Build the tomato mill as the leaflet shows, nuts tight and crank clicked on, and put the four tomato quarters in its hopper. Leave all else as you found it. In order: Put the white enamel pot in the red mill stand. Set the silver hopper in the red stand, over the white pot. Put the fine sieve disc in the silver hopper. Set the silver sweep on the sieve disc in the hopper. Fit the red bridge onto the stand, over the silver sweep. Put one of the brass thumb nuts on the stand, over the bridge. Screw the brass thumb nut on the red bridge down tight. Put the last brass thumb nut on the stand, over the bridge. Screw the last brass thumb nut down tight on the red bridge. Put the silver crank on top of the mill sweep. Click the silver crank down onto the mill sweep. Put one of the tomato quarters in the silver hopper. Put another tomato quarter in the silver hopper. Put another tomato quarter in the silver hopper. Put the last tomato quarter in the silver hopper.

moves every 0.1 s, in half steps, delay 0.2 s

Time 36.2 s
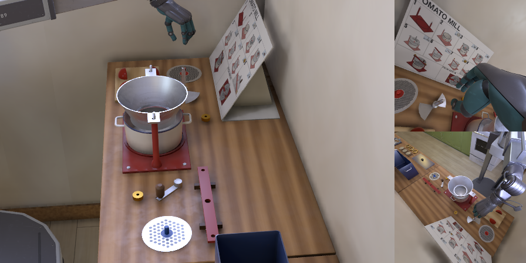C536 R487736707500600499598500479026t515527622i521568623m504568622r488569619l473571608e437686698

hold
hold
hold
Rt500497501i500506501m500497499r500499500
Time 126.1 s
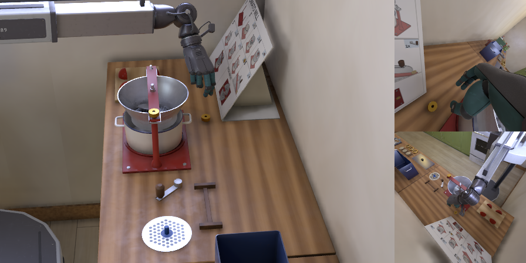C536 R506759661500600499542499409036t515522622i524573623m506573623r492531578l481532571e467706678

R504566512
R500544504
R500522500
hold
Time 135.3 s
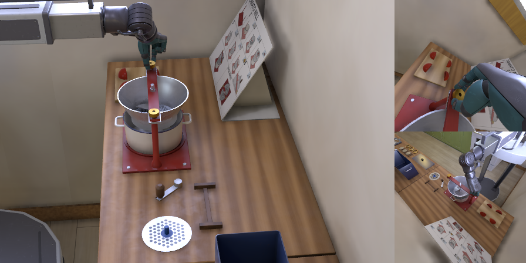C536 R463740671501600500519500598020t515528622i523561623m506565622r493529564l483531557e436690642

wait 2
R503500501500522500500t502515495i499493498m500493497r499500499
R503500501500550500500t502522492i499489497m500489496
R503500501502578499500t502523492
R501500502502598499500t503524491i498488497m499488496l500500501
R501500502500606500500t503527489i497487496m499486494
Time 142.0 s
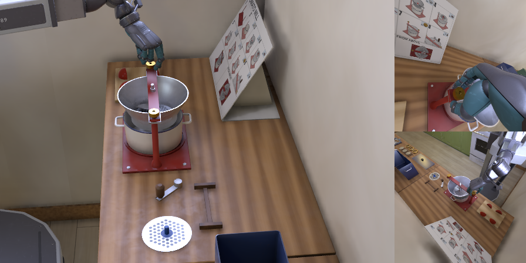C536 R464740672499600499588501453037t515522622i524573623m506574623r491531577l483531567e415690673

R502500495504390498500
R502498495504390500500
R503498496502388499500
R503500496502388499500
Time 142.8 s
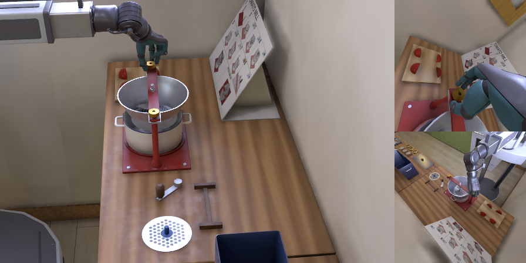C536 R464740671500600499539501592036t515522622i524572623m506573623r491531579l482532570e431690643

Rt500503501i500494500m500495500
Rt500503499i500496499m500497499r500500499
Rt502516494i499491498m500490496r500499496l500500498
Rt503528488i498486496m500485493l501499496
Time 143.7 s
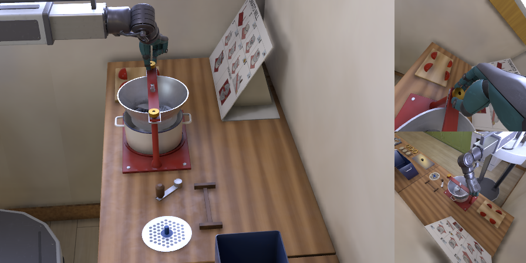C536 R464740671500600500519500598019t516530621i524563623m506565623r491530575l483531565e437690642

R502500499500606500500r500499496l501500496
R500500500500608500500i498483495r500499496
R500500500499608498500m499482492r500499496l500500498
R500500500497610499500r500500496l500500498
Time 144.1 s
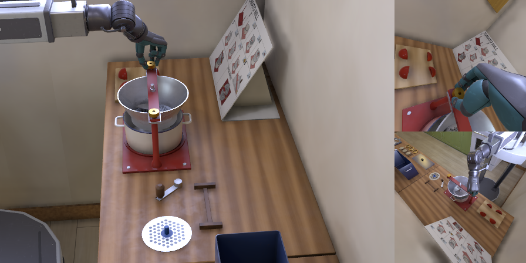C536 R464740671499600500573501568019t516530621i523563623m506565623r492529570l484531560e422690647

R500500500498610501500
R502500499500610500500r500500497
R502500499498610501500
R500500500496610502500
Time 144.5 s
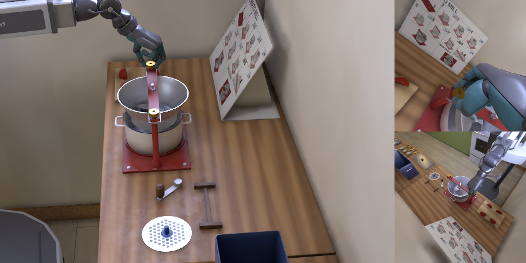C536 R464740671499600501600501492019t516531621i524563623m505566623r492528566l484531557e412690663

R499500498496610502500t502529486m501481491r500501497
R499500498499612503500
R499500498499612503500t500515494i498491498m500490496r500500499
R500500500499610503500t500501500i499500500m498499500r500500501
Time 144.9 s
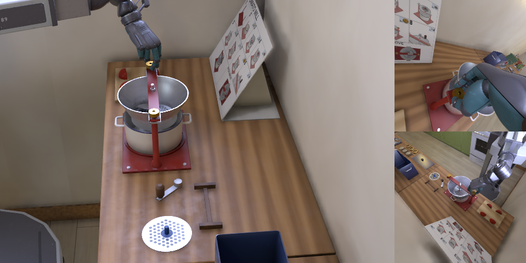C536 R464740671500600501561500421019t516530621i525563623m505566623r492528565l484531556e421690681

R500500500500598504500t500500499i500501500m498501500
R500500500500576504500t500499500
R499500498499530503500i500500499m499500500
R500500500501474502500t500499500i499500500m499500500
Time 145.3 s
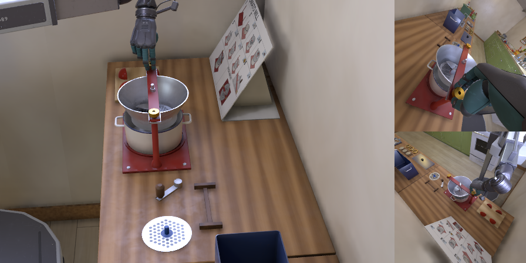C536 R464740671501600500485500401023t516529621i525565623m505568624r492529566l484531556e441690689

R498500501501432502500t500496500i499504500m499504500l500500501
R500498500500406500500t500493500i499507500m501507499r500500503l499500505
R502498499500392500500t499495500i499507499m502505499l500499507
R500500500499388498500i499504499m502502499r499502509l499501507
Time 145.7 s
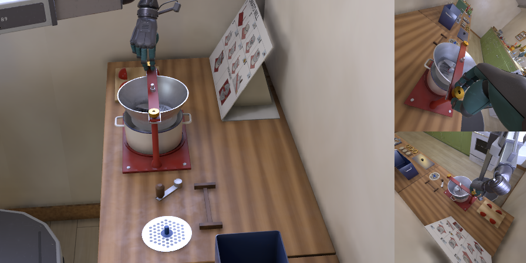C536 R464740671499600500495500400026t516527621i525568623m504569624r492529566l484531557e439690689

R499500498501388497500i500501500m501499500l500501505
R499498498502388499500r499502506
R501498497501388497500r500501504l500501506
R501498497501388497500t500500501i500499500
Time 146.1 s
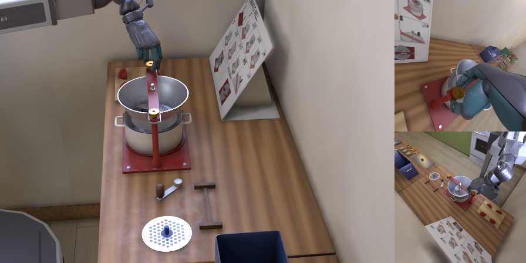C536 R464741671499600500569501428037t515522621i524574622m506574623r491530574l482531564e419690679

R501498497501390497500
R503498496501390497500l500501502
R504498495501388497500
R504498495504388498500
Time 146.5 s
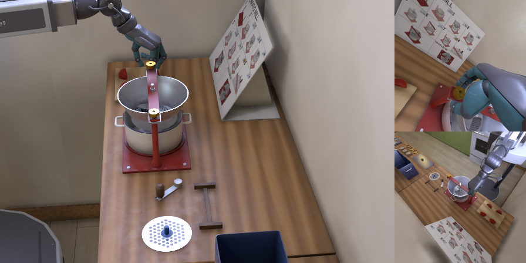C536 R463740672498600499600502503036t515522622i524573623m506573623r491531578l482532569e413690661

R503498496504390498500l500500501
R503500496502390499500
R505500497502406499500t500504500i500498500m500496500
R507500496503432501500t500508500i500495500m500493500
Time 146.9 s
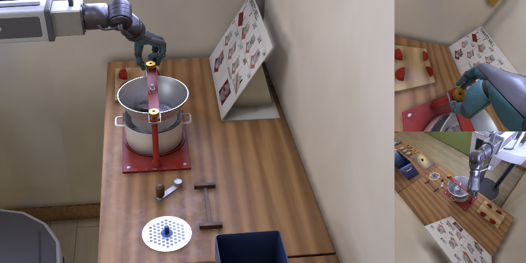C536 R463740671499600499564501577036t515522622i524573623m506573623r491531579l482532570e424690646

R505500497503474501500t500506500i500491500m500495500
R504500498501520502500t500505500i500491500m500495500
R500502500500558500500t500500499i500496500m500495500
R501502502500588500500t501507498m500496499r500500499
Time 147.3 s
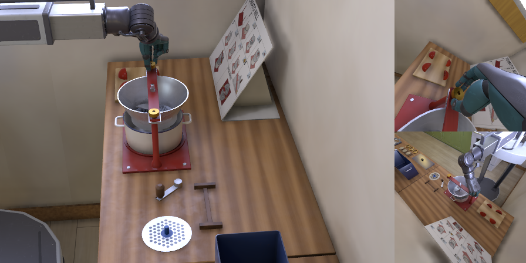C536 R464740671500600500521500598026t515527623i524568623m506567623r491531579l482532570e437690642

R500500500500606500500t503520493i498493498m500491496r500499496l501500497
R502500499500610500500t504531487i498487496m499485493l501499496
R502500499499610498500t505532485i497485495m499483492r500499496
R501500502497610499500i497484495m499482492r500499496l501499496
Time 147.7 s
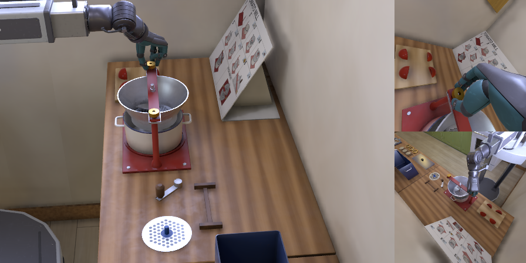C536 R464741671499600500573501568022t515528622i524565623m506567623r491531578l482532570e422690647

R501498502497610499500r500499496l501500496
R503498501497610499500t504530486r500499496
R503500501497610499500i498483495r500499496l501500496
R503498501498610501500r500499496l501500496
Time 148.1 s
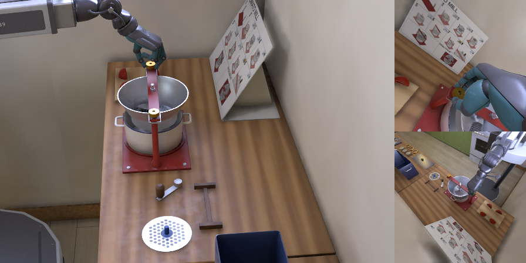C536 R464741671498600501600502492020t515531621i523565623m505566623r492530573l483531564e413690663

R504498500498610501500
R504500500498610501500r500499496l500500497
R502498499498610501500t502516495i498492498m500491497r500500499l500500499
R502498499499610503500t501500500i500501500m500501500r500500502l500500502
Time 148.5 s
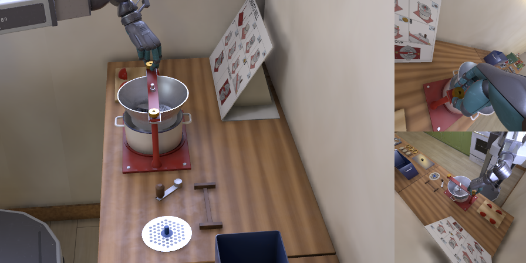C536 R464741671500600501561501421019t515531621i524564623m505566623r492528569l484531559e421690681

R502498499499598503500l500500502
R502498499499576503500t500499500m500501500
R502500499499532503500i499500500
R502500499499476503500t500499500i499501500m500501500
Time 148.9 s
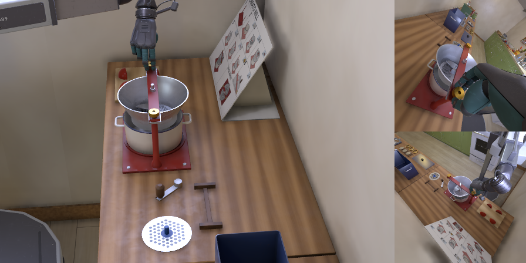C536 R464741671501600500486501401023t515529622i525567623m505568623r492528570l483531560e441690689

R500500500501430502500t500495500i500505500m500505500l500500501
R500500500500404500500t500493500i500508500m501507500r500502504l500500506
R502498499500394500500i500506500m501505499r500502506l499501507
R502498499502390499500t500497500i499502500m501501500l499501505
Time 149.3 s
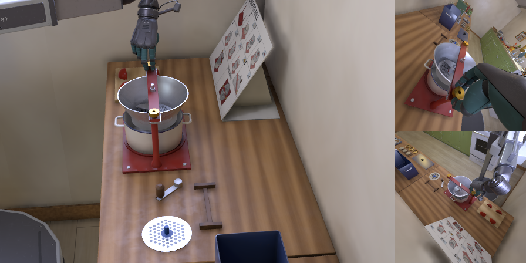C536 R464741671499600500495500400027t515527622i524569623m505570623r492528570l483531560e439690689

R499500498501388497500i499499500l499501504
R499500498501390497500m501498500r499501502l500501504
R499498498501390497500
R501498497501390497500
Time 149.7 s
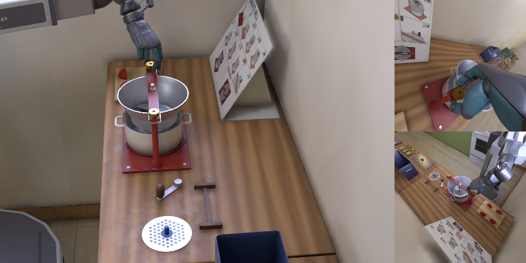C536 R464741671498600500570501429037t515522622i524574623m506574623r492530576l482532567e420690679

R501498497501390497500
R503500496504390498500l500500501
R503500496504390498500
R504498495502390499500l500500501
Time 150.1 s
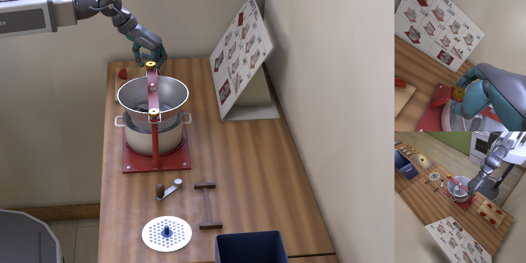C536 R464741671498600499600502504037t515522622i523573623m507573623r491531578l482532569e413690661

R504498495502390499500
R504498498503388501500
R504500498503406501500t500503500i500497500m500497500
R504500498503434501500t500507500i500493500m500493500
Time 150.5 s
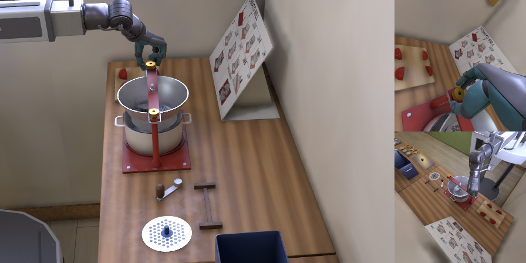C536 R464741671499600499564501577036t515522622i523573623m507573623r491531578l482532570e424690646

R502500499503462501500t500510500i500490500m500490500
Rt500504500i500495500m500495500
Rt501500500i500496500m500499500
Rt501512496i499494498m499494497r500500498l501500499
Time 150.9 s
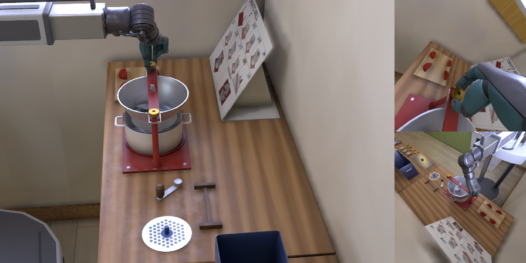C536 R464741671500600500517500599025t515527622i524567623m507567623r491531578l482532570e438690642

Rt503524491i498488497m499487495r501499496l501499496
Rt502525491m499487495l502499496
R502500499500502500500t502523491r500499496l502499496
R502500499500522500500i499489497r500499496l502500496
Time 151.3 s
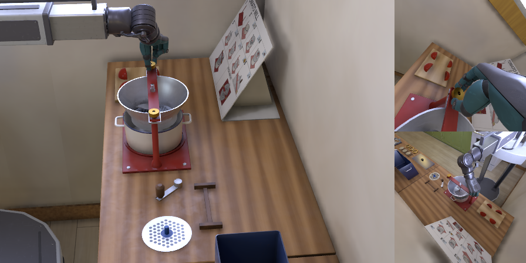C536 R464741671500600500516500599022t515528622i523564623m506566623r491531577l482532568e439690642

R502500499500548500500r500499496l501499496
R503500501500576500500t502522492r500499496l501499496
R503500501500598500500r500499496l500499496
R500500500500608500500t502525490i498488497m500486495r500499496
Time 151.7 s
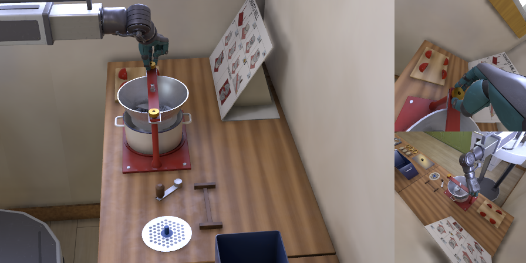C536 R464741671500600500533500594021t515529622i524564623m506566623r492530572l484531563e434690642

R500500500500610500500t503528487i497486496m500484493r500499496
R501500502498610501500t504531486i497484495m499482492r500500496l500501499
R501500502498610501500t504530486r500500496l500501499
R501500502497608499500l500501499
